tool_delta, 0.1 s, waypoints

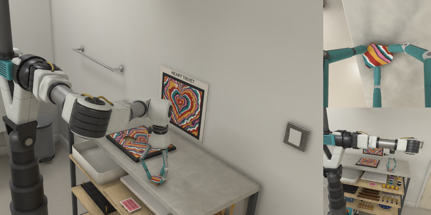R 27 772 1135, 1 100 0, 100 -1 -1, 47, tips 0 -29 200, 27 15 200, -26 15 200. Base. Camera 792, 2 38 92, 100 -6 0

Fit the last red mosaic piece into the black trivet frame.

R500500500501499499477t500506500i492495499m506497500 B500500500
